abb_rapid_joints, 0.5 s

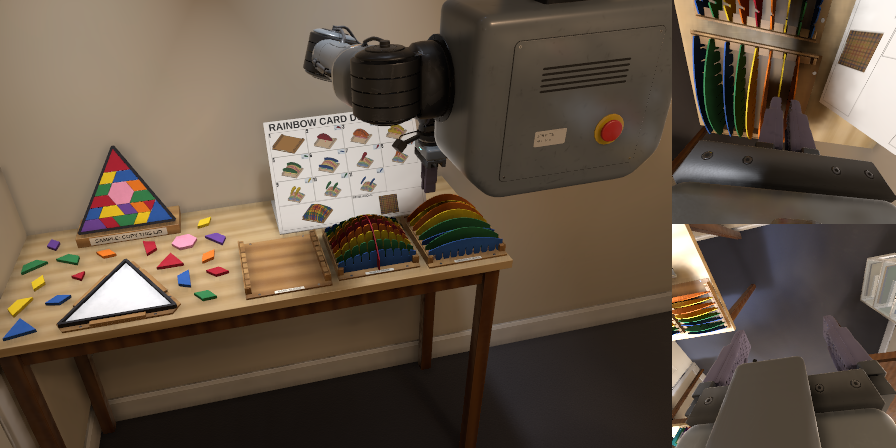R joints -26 136 17 101 -65 36 127, 465 -437 411, 0 0 -100, 0 -100 0, 94. L joints 84 7 -108 85 -71 -4 77, 451 0 128, 0 0 -100, 100 -2 0, 10. Torso joints 656. Base. Camera -777 505 840, 83 -18 -53, -23 -97 -4
T_ROB_R: MoveAbsJ [-25.9,135.6,17.4,100.9,-64.7,36.0,126.9], vmax, fine, tool0;
T_ROB_R: g_MoveTo 94.0;
T_ROB_L: MoveAbsJ [84.3,6.9,-108.0,84.6,-71.0,-3.7,76.9], vmax, fine, tool0;
T_ROB_L: g_MoveTo 10.1;
Set_torso [655.5];
Set_base [0.0,0.0,0.0];

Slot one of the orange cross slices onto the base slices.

T_ROB_R: MoveAbsJ [-25.8,135.5,17.3,101.0,-64.7,36.0,126.9], vmax, fine, tool0;
T_ROB_L: MoveAbsJ [80.6,-2.8,-109.4,70.1,-69.1,-2.5,73.0], vmax, fine, tool0;
Set_base [-0.1,0.2,0.0];
